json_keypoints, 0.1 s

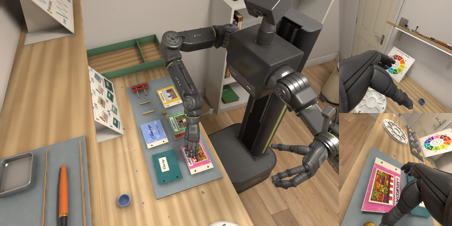R 441 129 64, 0 0 -100, 50 87 0, 81, tips 12 -31 90, 17 109 91, 3 110 92, -11 109 89, -25 101 75. L 397 455 410, 72 -56 -41, -64 -76 -8, 81, tips 13 10 103, 18 -89 104, 3 -90 105, -11 -90 102, -24 -88 86. Base. Camera 720 607 946, -22 -61 -76, -90 42 -7
{"right": {"points": [440.9, 129.2, 183.9, 416.2, 85.3, 64.0, 466.2, 172.5, 63.9], "thumb": [12.3, -30.7, 89.8], "index": [17.3, 108.8, 90.7], "middle": [3.5, 109.7, 91.7], "ring": [-10.5, 108.8, 89.1], "little": [-24.8, 101.1, 74.6]}, "left": {"points": [310.6, 522.4, 459.6, 364.6, 416.8, 406.0, 429.1, 493.6, 414.1], "thumb": [12.7, 10.3, 103.3], "index": [17.7, -89.0, 104.3], "middle": [3.3, -89.5, 105.3], "ring": [-10.5, -90.1, 102.1], "little": [-23.7, -87.9, 85.7]}, "base": [0.0, 0.0, 0.000]}

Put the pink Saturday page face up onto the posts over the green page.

{"right": {"points": [442.3, 133.8, 183.2, 413.8, 92.0, 63.4, 471.2, 174.6, 63.1], "thumb": [12.8, -26.3, 93.3], "index": [17.5, 103.7, 94.5], "middle": [3.4, 104.5, 95.7], "ring": [-10.5, 104.8, 93.1], "little": [-23.8, 99.5, 76.3]}, "left": {"points": [310.6, 522.5, 459.5, 364.6, 417.0, 405.8, 429.1, 493.8, 414.1], "thumb": [12.6, 10.3, 103.3], "ring": [-10.6, -90.1, 102.1]}, "base": [0.0, 0.1, 0.000]}
